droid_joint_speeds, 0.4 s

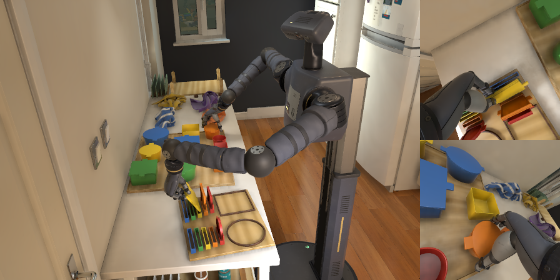R joints 46 94 -80 118 30 -53 95, 400 -505 67, 0 0 -100, 77 -64 0, 96, tips 15 -13 123, 21 105 124, 4 106 125, -12 106 121, -28 104 102. L joints 77 34 -83 72 85 -82 48, 574 173 121, -59 -19 -78, -79 -7 61, 0, tips 15 -40 125, 24 -51 126, 7 -52 124, -10 -42 56, -22 -42 51. Torso joints 782. Base. Camera 563 1279 894, -7 -89 -45, -99 11 -5

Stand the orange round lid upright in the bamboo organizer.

[0.00, 0.00, 0.00, 0.00, 0.00, -0.01, 0.00, 0.21, 0.002, 0.053, 0.008, 0.000, -0.027, 0.006, 0.000, -0.017, 0.001, 0.000, -0.019, 0.000, 0.000, -0.013, 0.007, -0.01, 0.00, 0.00, 0.00, 0.00, 0.01, 0.00, 1.00, 0.000, 0.000, 0.000, 0.000, 0.000, 0.000, 0.000, 0.000, 0.000, 0.000, 0.000, 0.000, 0.000, 0.000, 0.000, 0.000, 0.000, 0.000, 0.000]
